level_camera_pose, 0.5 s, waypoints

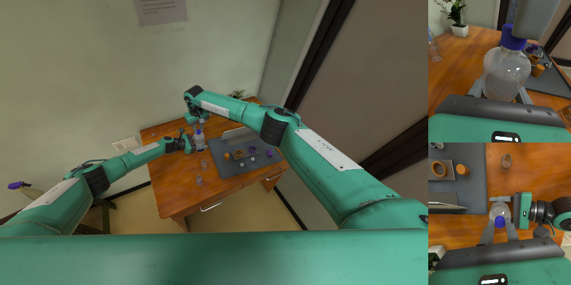R -82 611 562, 0 100 -1, -87 -1 -50, 26. L -65 729 570, 86 36 36, 39 -1 -92, 60. Base. Head -1 52. Camera 776, 0 79 62, 100 0 0
R480653390500600499413499450026 L484682392586536536539499408060 B500500500 E500500

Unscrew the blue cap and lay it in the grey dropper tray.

R480655391501600499411501455036 L484682392586537536538501408055 B500500499
